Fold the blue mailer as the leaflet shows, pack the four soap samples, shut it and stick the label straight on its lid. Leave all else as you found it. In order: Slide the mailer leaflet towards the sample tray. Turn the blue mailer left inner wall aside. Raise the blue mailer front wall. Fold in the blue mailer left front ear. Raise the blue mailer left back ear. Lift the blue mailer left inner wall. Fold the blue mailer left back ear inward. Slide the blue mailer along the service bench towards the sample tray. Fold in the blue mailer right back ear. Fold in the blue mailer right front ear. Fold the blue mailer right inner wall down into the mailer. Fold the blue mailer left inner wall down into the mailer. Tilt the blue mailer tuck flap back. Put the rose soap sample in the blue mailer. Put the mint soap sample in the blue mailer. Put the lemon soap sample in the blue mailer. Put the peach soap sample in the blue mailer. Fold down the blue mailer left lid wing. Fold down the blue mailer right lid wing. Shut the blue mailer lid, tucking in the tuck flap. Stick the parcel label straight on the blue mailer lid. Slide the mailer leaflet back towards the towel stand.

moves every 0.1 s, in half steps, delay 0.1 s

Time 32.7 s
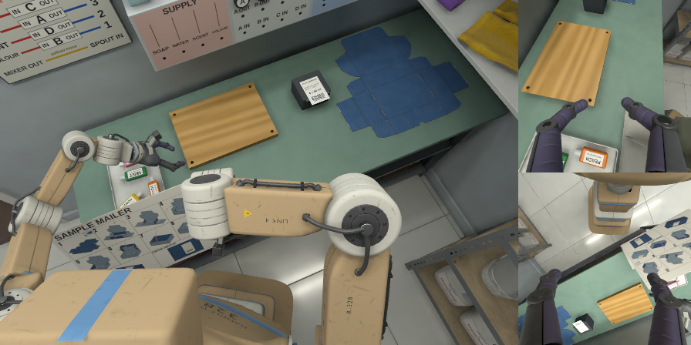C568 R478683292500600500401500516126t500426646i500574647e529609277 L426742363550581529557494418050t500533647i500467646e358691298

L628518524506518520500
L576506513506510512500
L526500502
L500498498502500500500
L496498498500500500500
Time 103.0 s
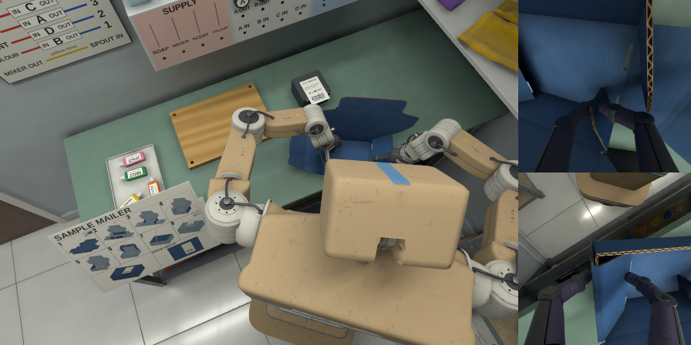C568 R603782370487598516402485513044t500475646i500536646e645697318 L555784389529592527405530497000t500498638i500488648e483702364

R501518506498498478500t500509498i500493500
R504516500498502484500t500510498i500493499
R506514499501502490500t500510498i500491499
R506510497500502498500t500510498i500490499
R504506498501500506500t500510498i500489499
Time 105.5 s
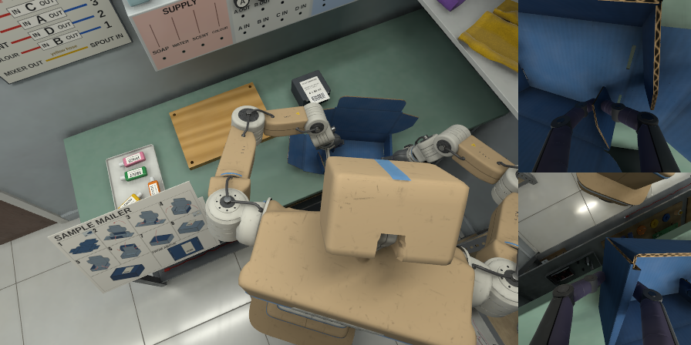C568 R607786371479596520403477506005t500494644i500516644e650698315 L555782389529592527405531497006t500505640i500483648e483702364

R498498496t500502500i500502501 L497412486t500518505i500500499
R498498496502500498500t500504499i500500501 L508406483502504496500t500514503e499452512
L545436485504516478500t500502501e486480505
Rt500503499i500497499 L579472488506528461500t500494500i500501500
Ri500495499 L595488490509534453500i500501500
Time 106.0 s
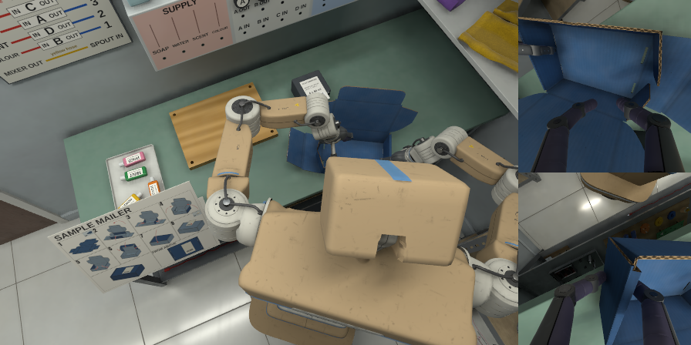C568 R607786371482596522402480506007t500495645i500520646e650698315 L561764386540588526409540505027t500524647i500481647e481694367

Rt500502500 L596490492511534451500
Ri500496499 L598490492511532451500t500498500
Rt500503499i500496499 L596492492511530453500
L598498492510524463500
R500498498 L600506492507516473500e572530478
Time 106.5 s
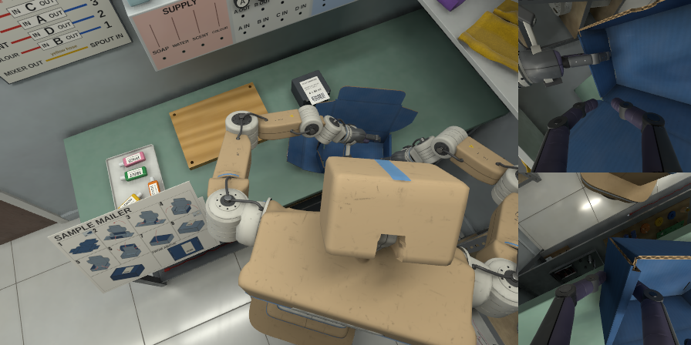C568 R607786371482596522402480506006t500495645i500519646e650698315 L588762383577562516436570531019t500518646i500482647e479706363

L603514487505508485500e596518474
L589516489e595510470
L551510491502500498500e558506478
Le523502490
hold
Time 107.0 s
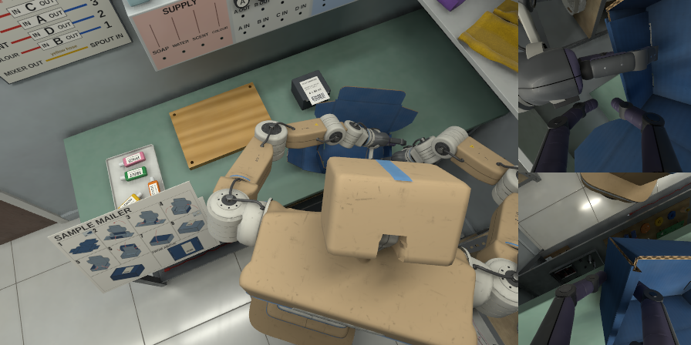C568 R607786371482596523402480506006t500496645i500519646e650698315 L609765381583555513445575537019t500518646i500482647e498710357

hold
hold
hold
L496496498
L494496497
hold
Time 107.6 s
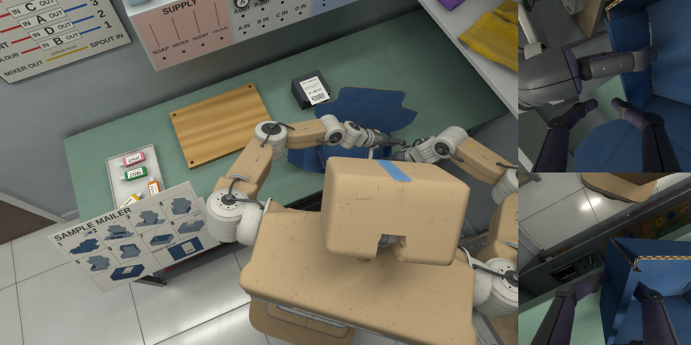C568 R607786371482596522402480506006t500496645i500519646e650698315 L608765382583555513445575537019t500518646i500482647e498710357

hold
hold
L498512498500502498500t500494500i500505500
L496526496500506498500
L494528497t500494500i500505500
L492524499t500498499i500502499
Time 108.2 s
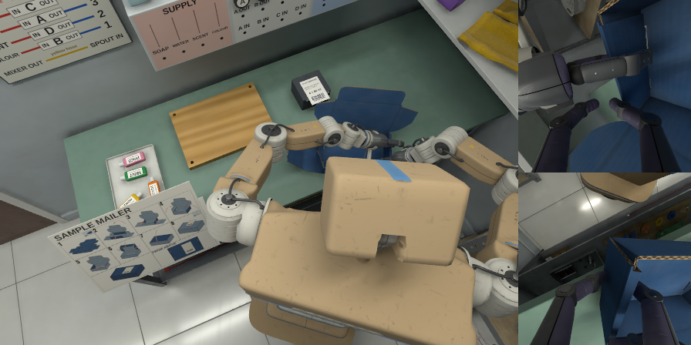C568 R607786371482596522402480506006t500496645i500519646e650698315 L608768381583554511446575537012t500514646i500485647e498712356

L492522499t500496498i500507497
L492524497t500496498i500512495
L491526495t500497500i500514495
L489528493t500500501i500513495
Rt500502500i500495499 L491528493i500513495
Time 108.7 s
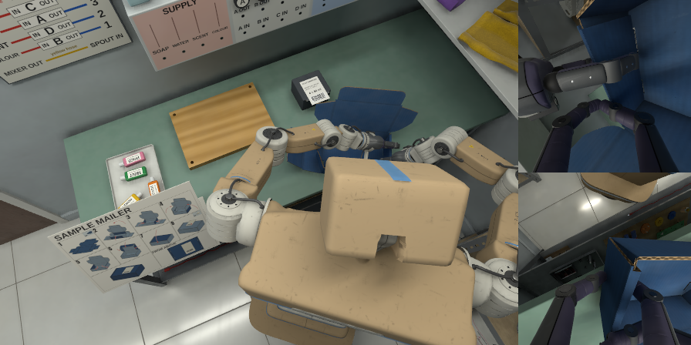C568 R607786371482596522402480506006t500496645i500519646e650698315 L607772382584553511447576538000t500499640i500489646e499714355

L491528491t500516507i500501501
L493528491t500520508
L493526489t500523509i500502500
L493526489t500526510
Lt500529511
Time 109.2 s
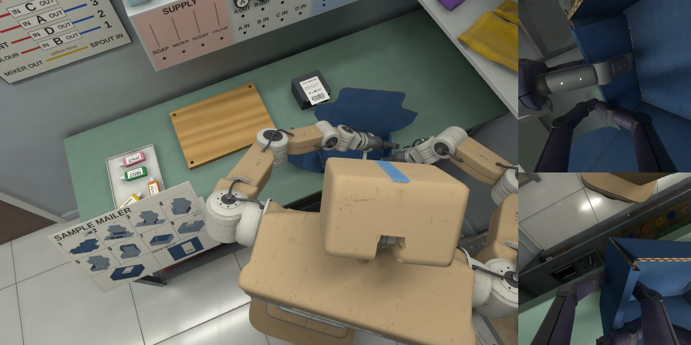C568 R607786371482596522402480506006t500496646i500519646e649698315 L606773383584553512447576538000t500495638i500485648e499715354

Lt500532512i500503499
L493520489t500535513i500503499
L499500488t500537513i500503499
L501476490t500538512i500503499
L497462492t500538510
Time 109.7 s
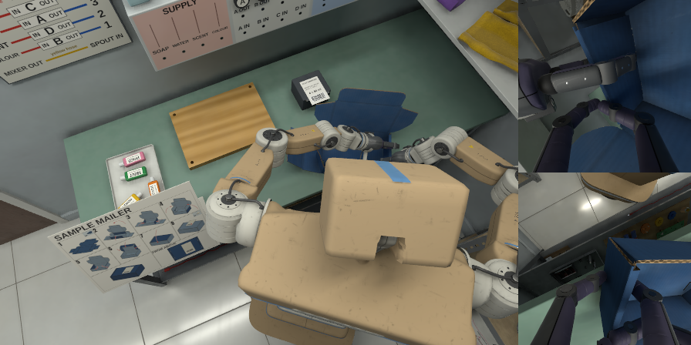C568 R607786371482596522402480506006t500496646i500519646e649698315 L607772382584553511447576538000t500502641i500487647e499714355

Rt500503499i500493497 L492458499t500531507i500502500
Ri500491497 L490472503t500521504
Rt500503499i500489496 L492486501i500501500
Rt500503499i500492497 Lt500504501
Lt500499500
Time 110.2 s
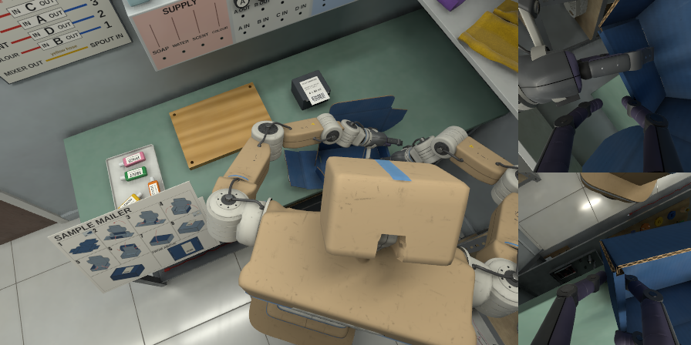C568 R607786371482596522402480506006t500496646i500519646e649698315 L607764381583554511446575538029t500535652i500490647e496711358

Rt500505498i500488496 L496496500t500496498i500494500
Rt500511494i500478491 L498486498t500495496i500492499
L495472494t500492496i500493500
L478460482t500489497i500496500e472482517
Rt500514493i500476489 L457454472496496500500t500490498e452482523
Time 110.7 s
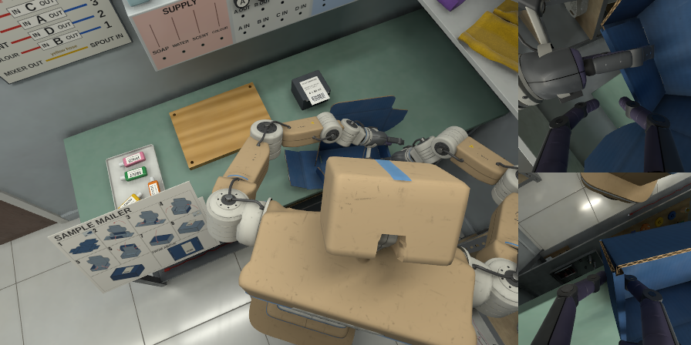C568 R607786371482596522402480506004t500497645i500518646e650698315 L606762381583554511446575538029t500529648i500484646e495710358

R498496498500502500500t500516491i500472486 L441462476484488504500
R498498498500506500500t500519489i500468483 L438478482473480507500t500497499
R498498498500510500500t500521487i500465480 L441490490467474509500
R498498496500514500500t500523485i500462477 L445498494465472512500
R498496496500516500500t500518490i500469484 L447500495463472512500
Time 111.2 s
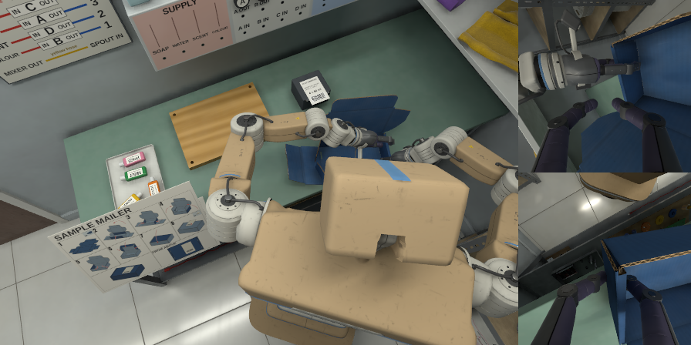C568 R607786371483596523403480510003t500498645i500518646e650699315 L593755377579560513439577518020t500519646i500482647e482707363

R498496496500518500500t500512494i500477490 L447502497463472512500
R498498496500518500500t500509496i500482492 L447502497463472512500
R497498494502518500500 L447504497463472514500
R497498494502516500500 L448502499463472514500
R498498496500514500500 L450502499465470512500
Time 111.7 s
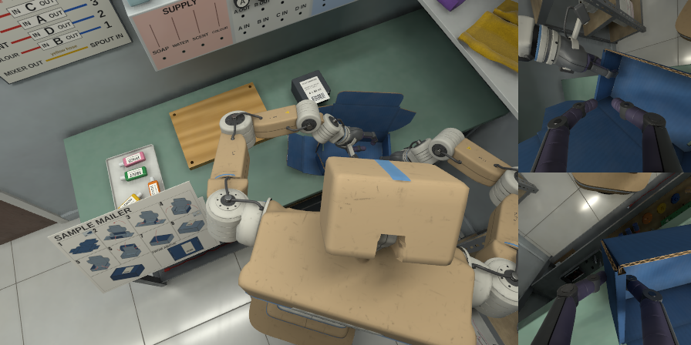C568 R607786371487596526405480525004t500497645i500518646e649700314 L579756376569571510432569477020t500519646i500482647e476706363

R498496498500510500500 L449502497465472512500e486484505
R500496498500506500500t500512494i500477490 L452504499467474511500
Rt500515491i500474487 L470500499479484508500
R500498498500502500500t500518490i500470485
Rt500520488i500467482
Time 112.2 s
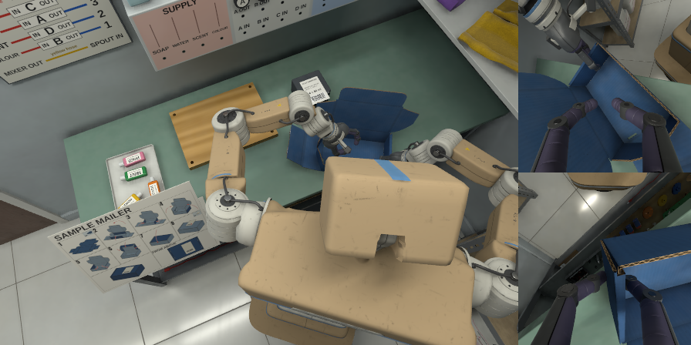C568 R606786370489596527407480532004t500497645i500518646e649701314 L567758376561579504435552444020t500519646i500482647e472703364

Rt500522487i500464479 L500498498
Rt500519489i500467482
Rt500518489i500468483
Rt500509495i500483493 L490498501496494500500t500512500i500488500
Rt500501500i500499500 L477500506488486501500t500518500i500482500
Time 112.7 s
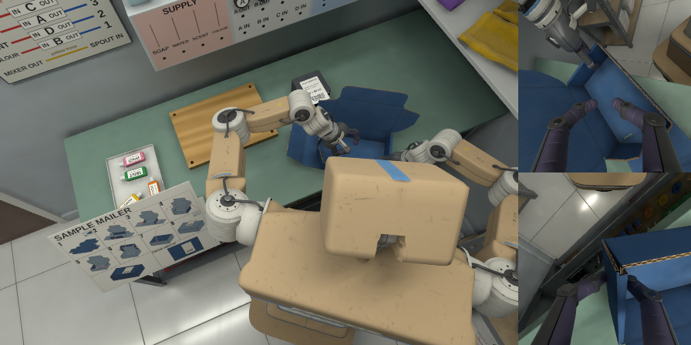C568 R606786370489596527407480532003t500498645i500518646e649701315 L567758376560580504435551444020t500519646i500482647e472703364

R498496498t500498500i500502500 L467502509482482502500
R498494498t500496500i500504500 L463502510478480502500
R498480498500498500500t500488500i500505500 L461502512478480500500
R500456498502492500500t500484500i500505500 L461502512480480502500
R500426498502488500500t500490500i500501500 L463504514482480504500
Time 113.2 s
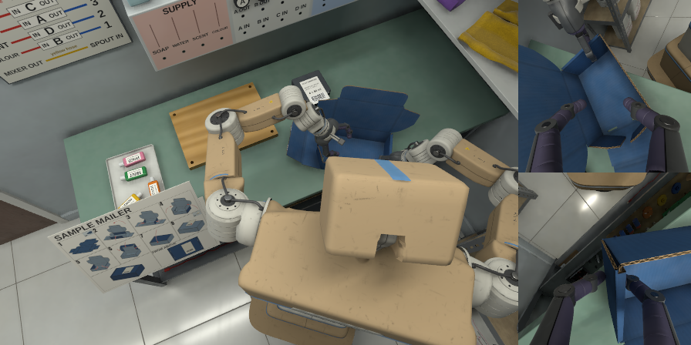C568 R606785370489596527407480532014t500491645i500522646e649700315 L559759379559581500445541427056t500536646i500464647e466703364

R500396498502486500500i500497500 L465504516480480504500
R478404504504478500500i500493500 L464506518480480504500
R439446514506466497500 L464506518480480504500
R412490521508460497500 L464506518480480504500
R404518524508462499500i500499500e435506537 L464506518480480504500
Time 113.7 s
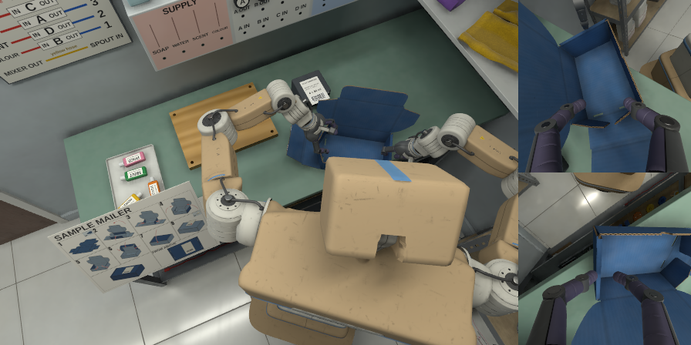C568 R601766372484595528403480514021t500481645i500519646e650690317 L550761383557582497458525413056t500537646i500464647e462703363

R419542518506472499500 L466504518481480506500
R441568512504484500500 L466504518481480508500
R464578504 L468504517483480508500e501484506
R486566499 L467506515483480506500e497480506
R500546496502500502500 L475502513486484505500e501480506
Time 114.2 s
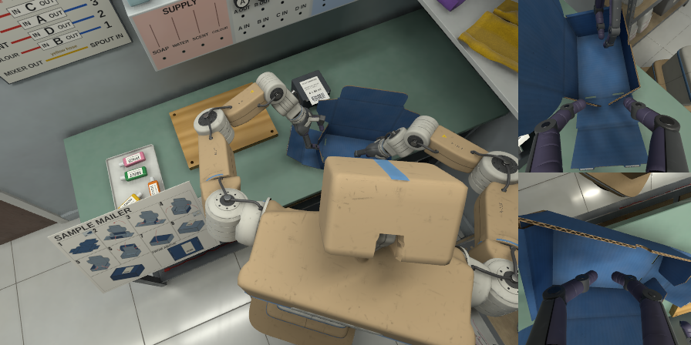C568 R582779377479594527402481492020t500481645i500518646e635697323 L540763389553584492474507404056t500537646i500464647e460701363

R504530496 L486500505492492503500
R504522496 L498498498
R502518498
R502514498
R500514496t500499501
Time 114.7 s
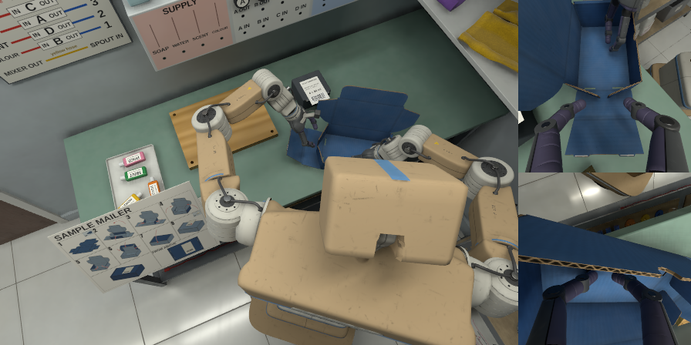C568 R582787377479594528402480492018t500483645i500518646e634702322 L537764391552585490482500402056t500537646i500464647e459699364

R500514496t500497502
Rt500495503
Rt500493504
Rt500491505
Rt500489505
